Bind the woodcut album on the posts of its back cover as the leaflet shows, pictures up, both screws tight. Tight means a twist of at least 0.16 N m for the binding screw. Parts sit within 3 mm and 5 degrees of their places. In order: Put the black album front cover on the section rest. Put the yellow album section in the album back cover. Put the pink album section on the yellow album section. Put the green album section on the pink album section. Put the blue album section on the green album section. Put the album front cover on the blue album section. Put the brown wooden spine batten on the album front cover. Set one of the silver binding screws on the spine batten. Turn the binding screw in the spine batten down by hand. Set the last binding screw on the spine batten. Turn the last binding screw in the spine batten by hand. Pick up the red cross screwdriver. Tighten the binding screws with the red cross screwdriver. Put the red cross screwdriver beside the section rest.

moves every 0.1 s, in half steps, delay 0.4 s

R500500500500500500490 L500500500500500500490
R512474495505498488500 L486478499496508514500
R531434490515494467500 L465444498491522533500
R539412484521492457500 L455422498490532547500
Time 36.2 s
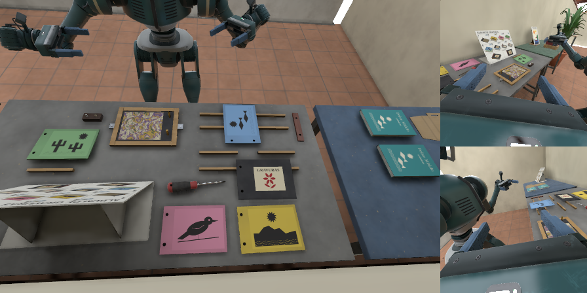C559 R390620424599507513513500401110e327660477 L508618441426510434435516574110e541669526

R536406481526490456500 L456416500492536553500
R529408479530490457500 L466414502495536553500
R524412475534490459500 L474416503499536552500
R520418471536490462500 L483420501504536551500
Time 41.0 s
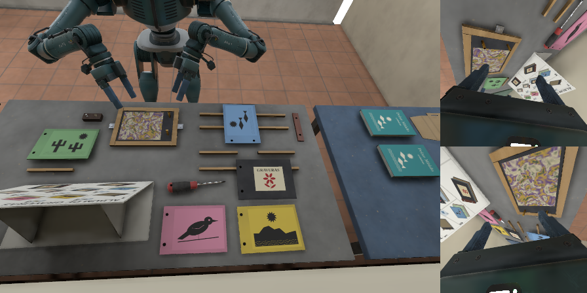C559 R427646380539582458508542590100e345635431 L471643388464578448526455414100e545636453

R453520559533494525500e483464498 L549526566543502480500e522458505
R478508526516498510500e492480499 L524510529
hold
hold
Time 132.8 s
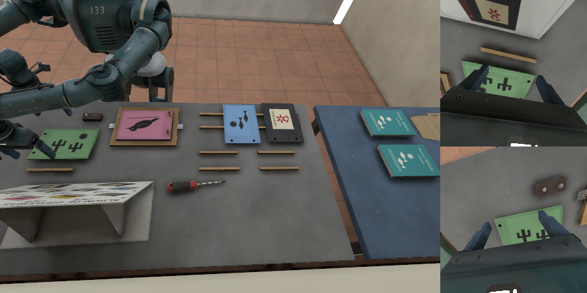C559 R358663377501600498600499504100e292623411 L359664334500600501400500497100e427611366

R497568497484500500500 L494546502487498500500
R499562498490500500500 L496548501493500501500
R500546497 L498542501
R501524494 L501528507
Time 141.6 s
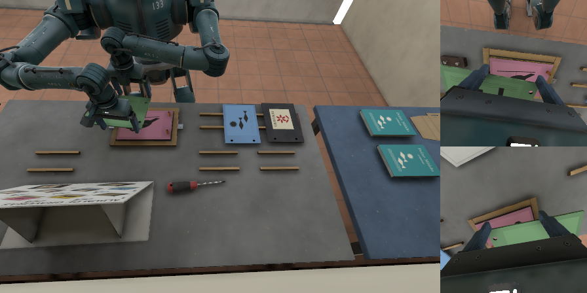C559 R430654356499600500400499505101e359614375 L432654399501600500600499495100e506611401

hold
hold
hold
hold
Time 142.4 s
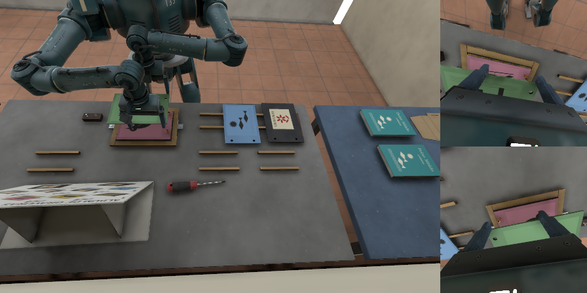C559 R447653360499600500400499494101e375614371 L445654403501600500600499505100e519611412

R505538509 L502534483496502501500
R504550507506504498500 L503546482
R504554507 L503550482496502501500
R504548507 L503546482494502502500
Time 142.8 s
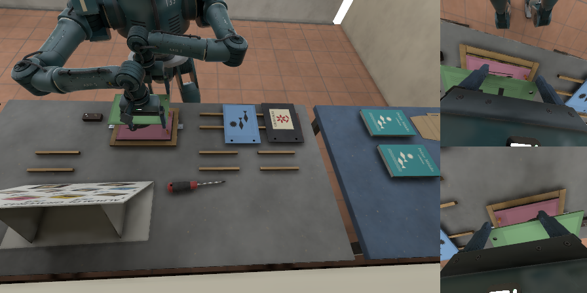C559 R448655360499600500400499494101e375615371 L445656403501600500600499505100e519611412

R505538512506502501500 L503534485
R503526513 L500524487
R503518513 L500516487
R505514512 L500510487
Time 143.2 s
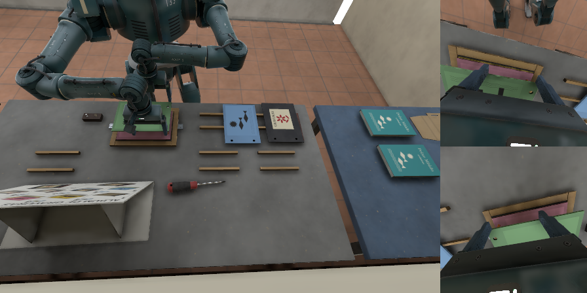C559 R448665359500600500400500496101e375619372 L446665401501600501600499504100e520616413

L500506487
R505508512 L500504487496500501500
R503504513
hold
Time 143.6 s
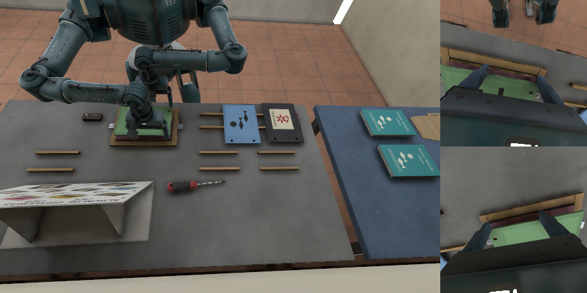C559 R448670359500600501400500496101e375622372 L446671401500600500600500504100e520620414

hold
R503504513 L500502487
R503510513 L500506487
R503516513 L500512487
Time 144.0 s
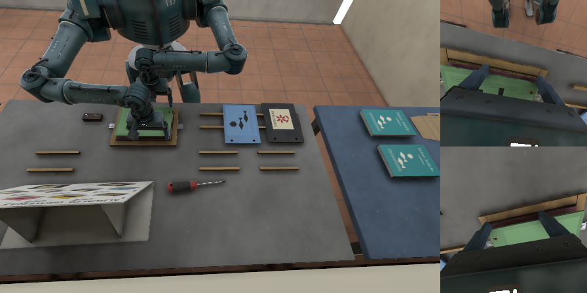C559 R448671359500600501400500496101e375623373 L446672401500600500600500503100e520621414

R503518513 L500516487
R503516513 L500514487
R503512513 L500508487
R503508513 L500504487
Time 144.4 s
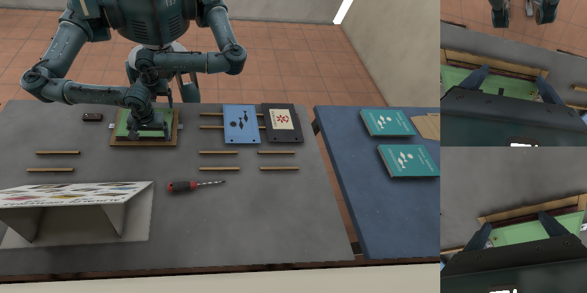C559 R448672359500600501400500496101e375623373 L446673401500600500600500503100e520621414

hold
hold
R503502510 L500502490
R504502507 L501500494
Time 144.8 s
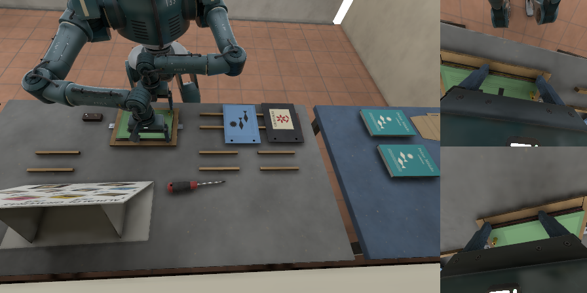C559 R448675359500600501400500496101e375624373 L446676401500600500600500504100e520623414

R503502500 L500500500
R503498495 L499498506
R502488490 L499490511
R501478492 L500480510
R499464496500504500500 L505464506500504500500
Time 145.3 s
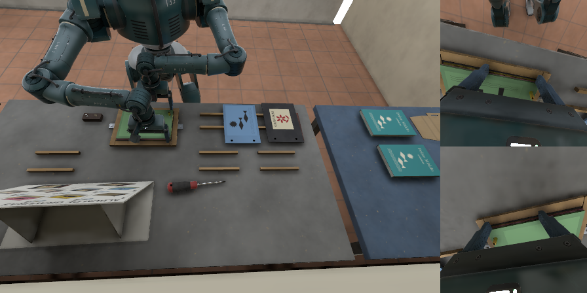C559 R448675359500600502400500496100e375625373 L446676401500600499600500504100e520623414

R500454497500510500500 L514454504500510500500
R500456503500526500500 L541456505500526500500
R499470508498544501500 L573468510502544499500
R498484517498562501500e494490499 L603484509502562499500
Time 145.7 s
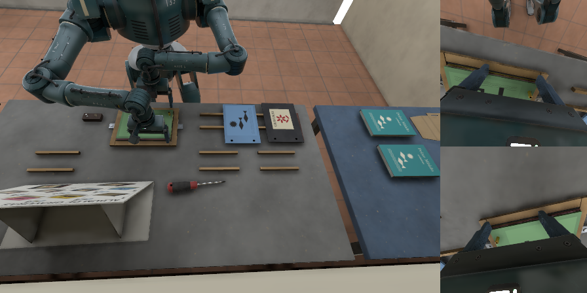C559 R448673357500600503400500497100e376624373 L446673403500600498600500503100e521622414

R499494524498574501500 L619494503502574499500
R500498534498578501500 L624498494502578499500
R500500544498578501500 L624500484502578499500
R506500555500578500500 L619500475502578499500e573486572
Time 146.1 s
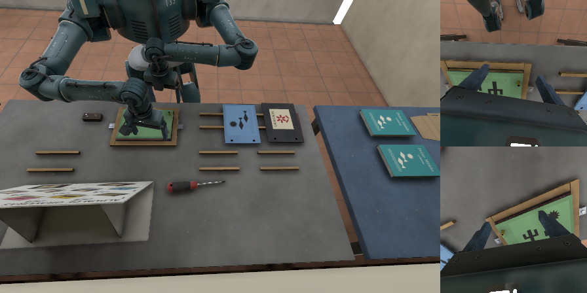C559 R448664359500600502402500521100e376621372 L457665404500600498598500479100e529617417

R512500562500580500500 L613500467502580499500
R520500572500580500500 L605500458502580499500
R528500578500578500500e533504496 L598500453500580500500
R539500582500578500500e548484492 L588500446499580498500
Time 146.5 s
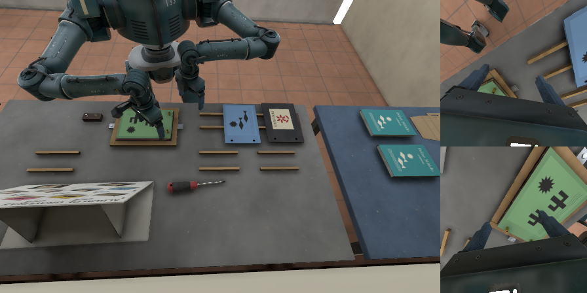C559 R448664367500600501430500571100e375621372 L484664402499600499570500429100e551616432

R549500584500580500500e565484493 L577498442499580498500
R558500587500580500500 L567498440499580498500
R570498588499578498500e596492504 L556500439500578500500
R578500586499576498500e607480510 L540500441500576500500
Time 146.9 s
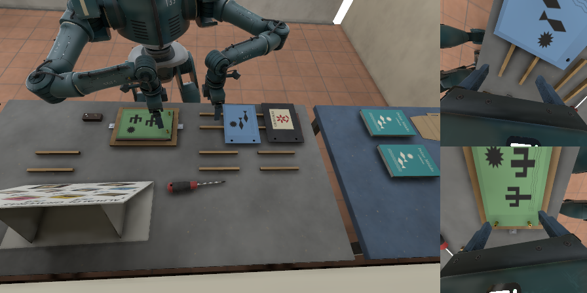C559 R454664382501600500481500598100e379623372 L506664392498600500519500402100e560614443

R582498578500572497500e607486520 L529500447499572498500
R567500559502556499500e582496521 L517498460499556498500
R545500536502536499500e554502518 L508500475499536498500
R523500515500518497500 L501500489500518500500
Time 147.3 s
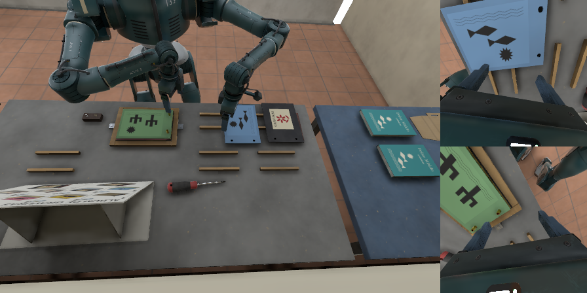C559 R468664401501600499538500592100e396621371 L519664379498600501462500408100e560613443

L499500496
hold
R500498500500500500500
hold
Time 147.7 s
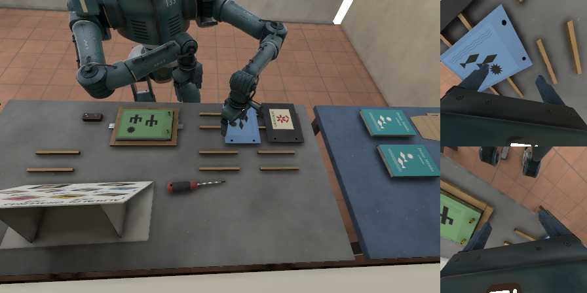C559 R480664412501600499568500573100e415619375 L522664371499600501431500427100e557612438

R500500500
hold
hold
hold
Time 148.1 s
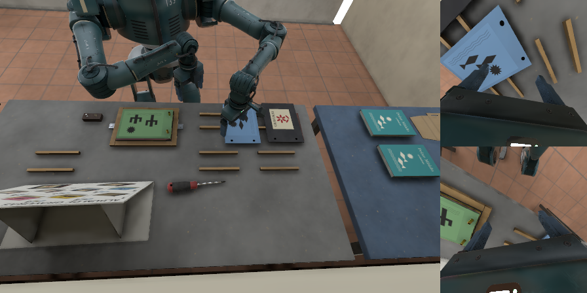C559 R481664412502600499569499572100e415619376 L522664371499600501431500428100e556612438

hold
R499500498
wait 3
B500500499
B500502497
B499506495
B498509492
B498512489
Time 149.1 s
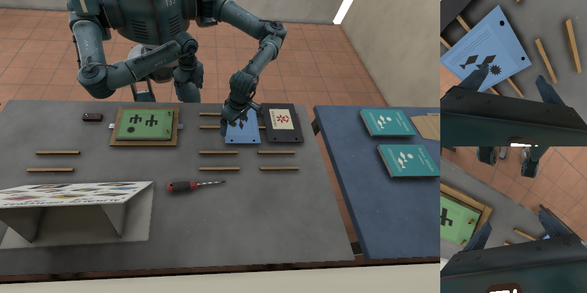C559 R480664412502600499569499572100e415619375 L522664371499600501431500428100e557612438

B498515486
B497518483
B497520480
B497522478
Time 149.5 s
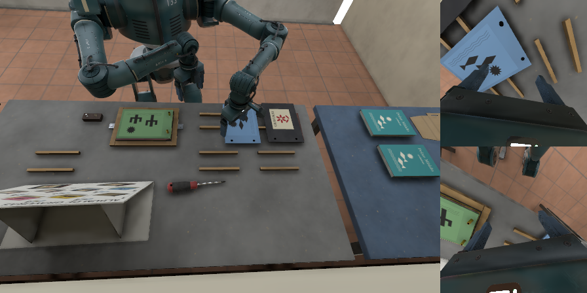C559 R481664412502600499570499571100e416619377 L522664371499600501430500429100e558612437

B496525476
B496528474
R501500502 B496530472
B495531470
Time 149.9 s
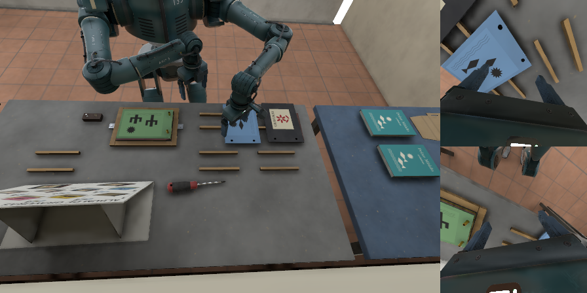C559 R485664414502600499574499568100e417619382 L523664371499600501426500432100e562612435

B495533468
B495535466
B495537465
B495538464
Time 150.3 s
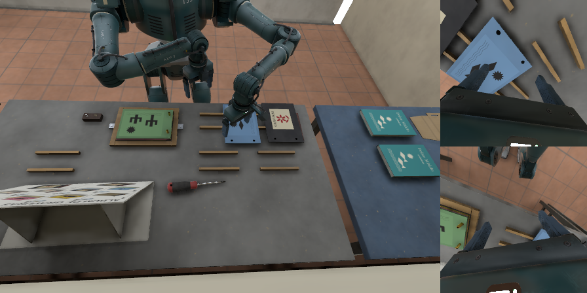C559 R490664416502600499579499562100e420619389 L525664370499600502421500438100e569612431

B495539463
B495539462
B494539462
B494540462
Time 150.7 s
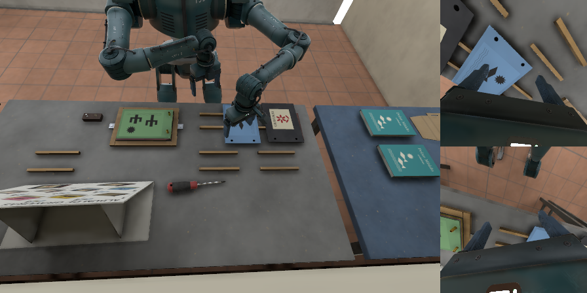C559 R497664418502600499585499553100e425619398 L527664368499600502416500446100e577612425

B495540462
B495540462
B495540462
L500500500 B494539462
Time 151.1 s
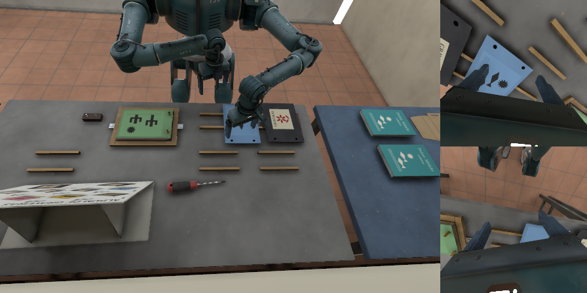C559 R505664419501600499590499543100e431619408 L529664367499600502410500456100e585612417

B495538463
B495537465
B495536466
B495534468
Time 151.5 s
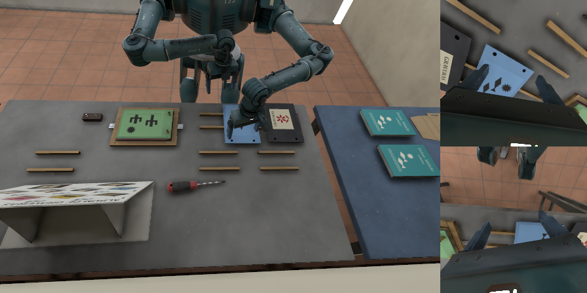C559 R513664420501600498594499533100e439619417 L532664364500600502406500467100e593612408

B495532469
B496530471
B496528473
B496526475
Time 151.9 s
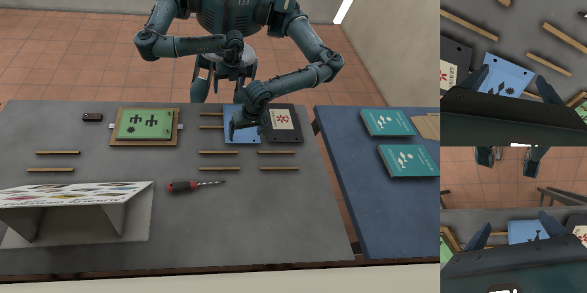C559 R521664419501600498597499522100e446619424 L533664362500600502403500477100e599612399

B496524477
B497522479
B497519482
B497516485
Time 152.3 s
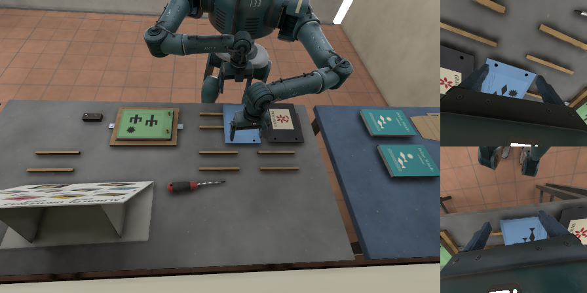C559 R527664418501600498599499514100e453619430 L535664360500600502401500486100e603612392

B498513488
B499510490
B499507493
B499504496
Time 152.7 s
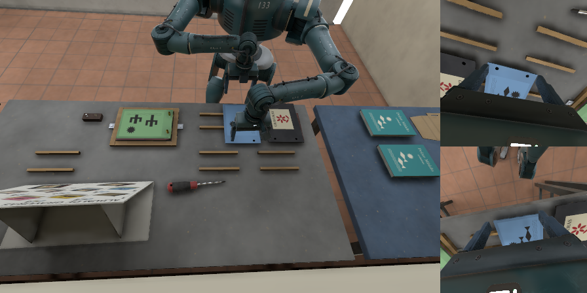C559 R532664417501600498600500507100e459619434 L535664359500600502400500492100e606612386

hold
hold
hold
R498516501 L497514500
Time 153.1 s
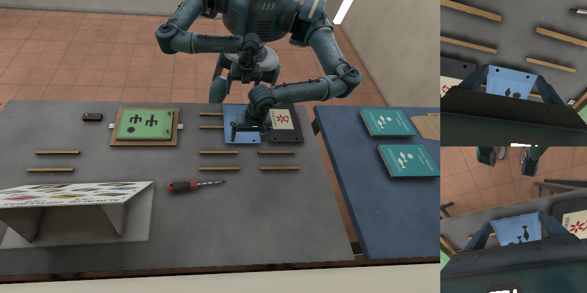C559 R534664416501600498600500504100e462619435 L536664358500600502400500495100e607612383

R496532501 L494532499
R496548501 L493550501
R497558500 L493558501500502500500
R499550498 L497550503
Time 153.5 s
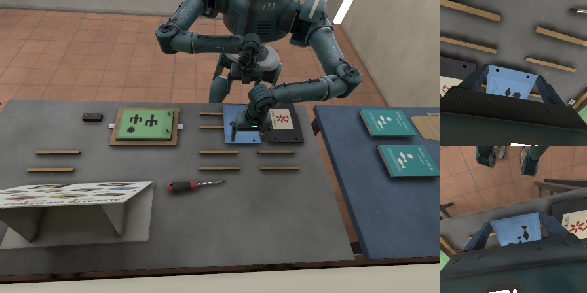C559 R534664417501600498600499504100e462619435 L536664358500600502400500496100e607612383

R499536496 L498534504
R500520490 L499518508
R501508486 L500508513
R500500487 L500502513
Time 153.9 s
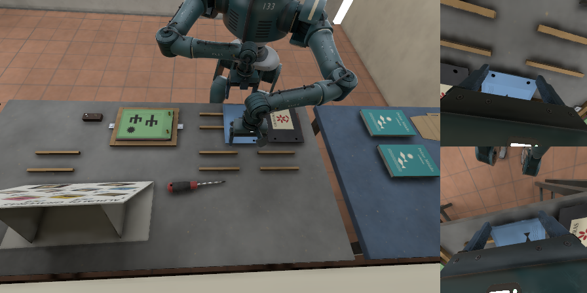C559 R533673417501600498600500504100e461624437 L534673358500600502400500496100e605617383

R501500492 L500500510
R500498490
L498502510
R500498490496502501500
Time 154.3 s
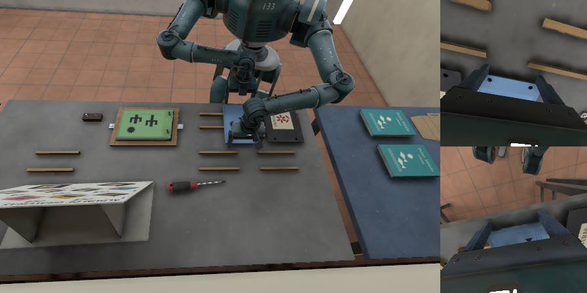C559 R533678415501600498600500504100e461627437 L534678360500600502400500496100e606619383

hold
hold
R500496490 L498498510
R500492490 L499494511
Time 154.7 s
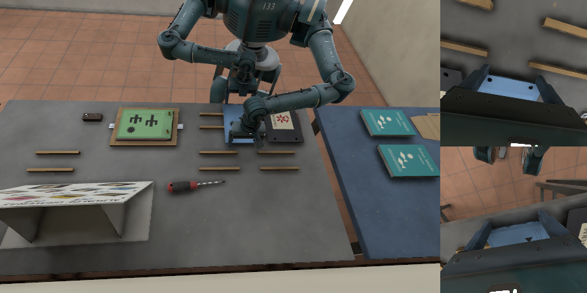C559 R533678415500600500600500504100e462627437 L534678360500600501400500496100e606619383

R500480490 L497482513
R498466488 L497468513
R498448488 L497452513
R493440488497498500500 L495444512506498501500
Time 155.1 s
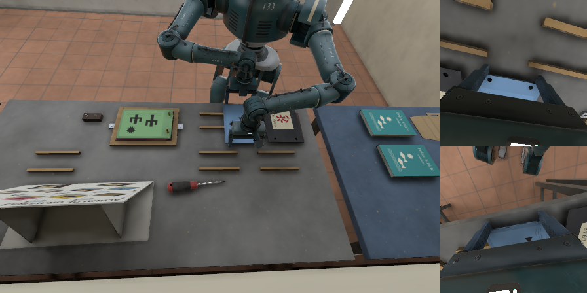C559 R533678415500600499600500504100e462627437 L534678360500600500400500496100e606619383

R480444488497492500500 L490448513506492501500e492470496
R461458488496486501500 L486462514506486501500e490478498
R445474486494478499500 L481478515504476499500
R430488485496470498500 L480492517504470499500
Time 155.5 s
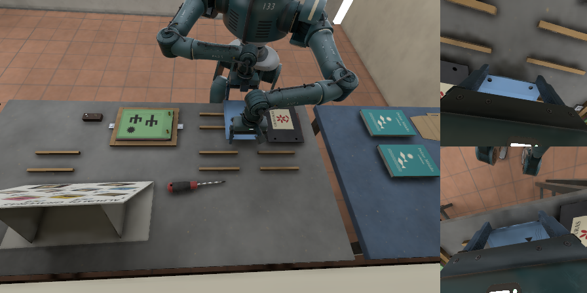C559 R533670415500600500600500504100e462624436 L535670360500600500400500496100e607617383

R424494483496468498500 L477498519504468502500
R424494483497468500500 L474498522504468502500
R425494481497468500500 L472498523504468502500
R425494479496468498500 L472498523503466503500
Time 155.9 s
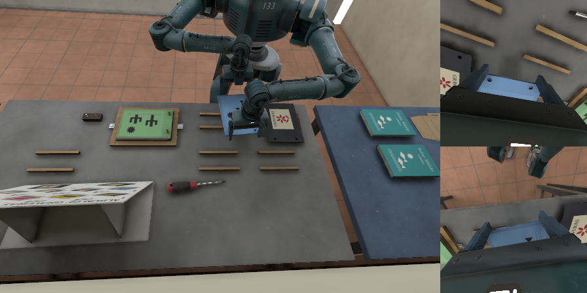C559 R524663414500600500598500518101e456619438 L533663361501600500402501482100e605612382

R428494476496468498500 L471498524503466503500
R431494476497468497500 L469496525503466503500
R431496476497468497500 L468496527503466503500
R433496475496466498500 L464496529503466503500e476496499
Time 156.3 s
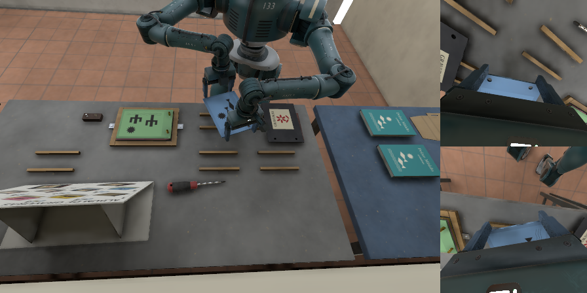C559 R507663412500600500591500542101e443618447 L529663363501600500409501459100e602613382

R434496474496466498500 L464496529503466503500e476492499
R437494471497466497500e478488526 L463496531504466505500e477500501
R440494471497466497500 L461496532504466505500e474500500
R442496470497466497500 L459496532501466504500e473502502
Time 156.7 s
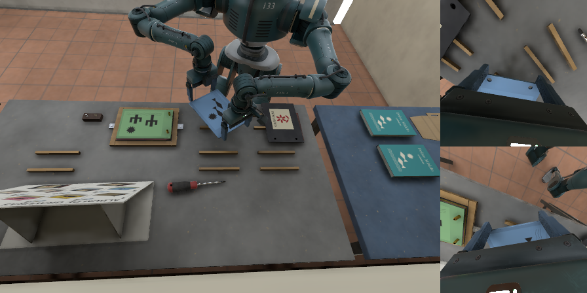C559 R490663409500600500578500562101e434617455 L524663366501600500422500438100e598613382

R445496470497466497500 L457496533501466504500e470502501
R446496469497466497500 L455494534501466504500
R451496468497466497500 L454496535501464504500
R451494468497466497500 L450494534501464504500
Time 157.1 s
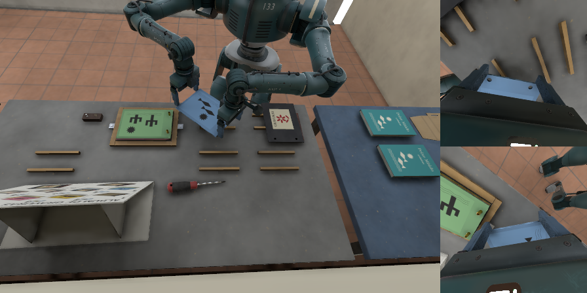C559 R475663404500600500560500580101e429616462 L519662371501600500439501420100e594612382

R455496467499466496500e500488500 L448496535502464506500
R458498467499464496500 L447496533501464507500
R461496468499464496500 L444494533501464507500
R463498468499464496500 L444494533499464506500
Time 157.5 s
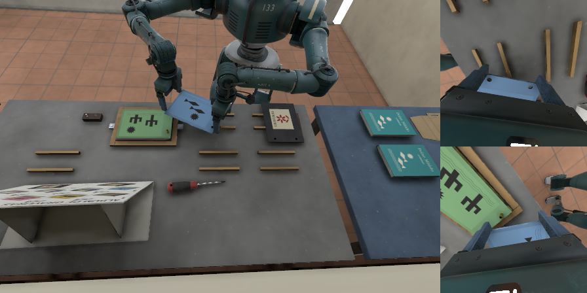C559 R461662399500600500539500592101e427615464 L512662377501600500461500408100e587612383

R465496467499464496500 L441494533499464506500
R468496467499464496500 L440494531499464506500
R472496469499466496500 L439494530499464506500
R477498472501468494500 L441494526499468508500
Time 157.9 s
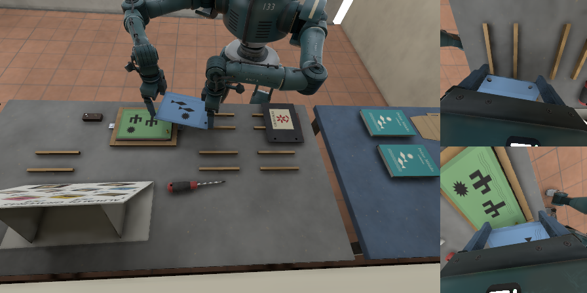C559 R448662392500600500516500599101e427613464 L503662384501600500484500401101e579612384

R491498479501474494500 L451496519499474508500
R501500486501482494500 L463496512498482507500
L474496503498488507500
R517500499502494496500
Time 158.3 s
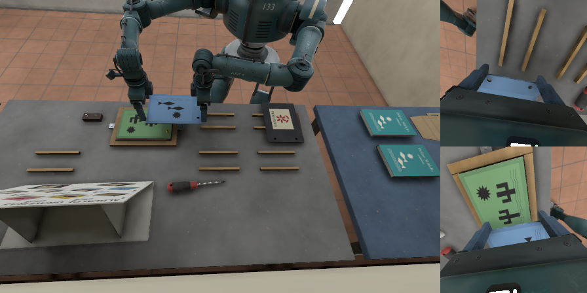C559 R438661386500600500492500600101e430612461 L493662391501600500508500400101e569612387

hold
L486494496
B501500499
B509500493
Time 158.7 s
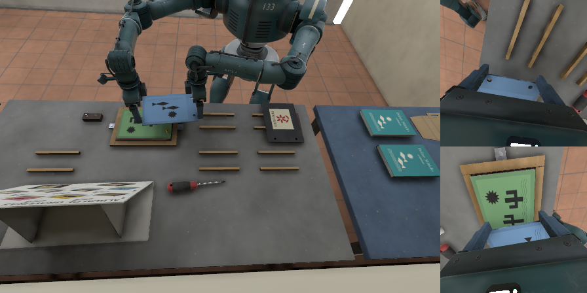C559 R434661383500600500483500598101e431612458 L489662394501600500517500401101e564613390

B524500483
B540499472
B549499466
B548499466
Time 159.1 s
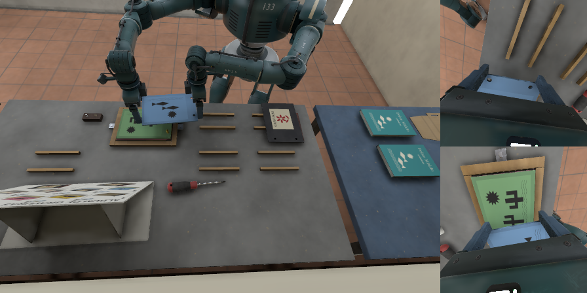C559 R434661383499600500483500598101e431612458 L489662394501600500517500401101e564613389

B539499472
B524499483
B509500494
hold
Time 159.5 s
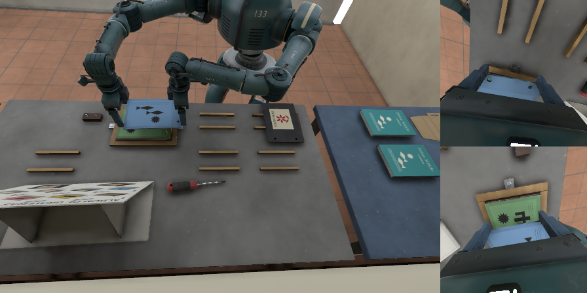C559 R417661378499600500491500600101e423612454 L473662384501600500509500400101e550613375

hold
hold
hold
hold
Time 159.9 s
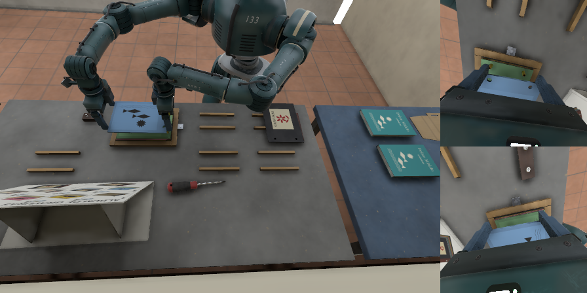C559 R408661376500600500496500600101e415612450 L464662379501600500504500400101e538613365

hold
R521508503501498492500 L487504500
R521520506 L488512505498498504500
R520532509499498493500 L491522508
R519538510499498493500 L492530509498498504500
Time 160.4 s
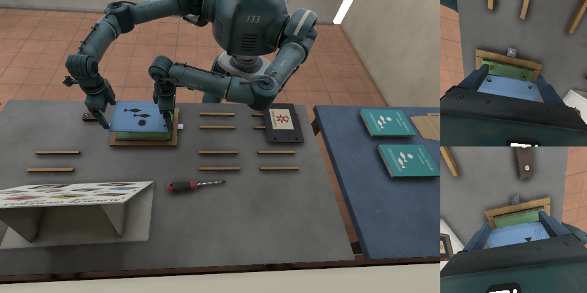C559 R409661376499600500495500600101e416612450 L465662379501600500504500400101e538613365

R518534509 L489528506498498504500
R517526504499498493500 L490522503
R516518500 L490514500
R517514499 L490510498
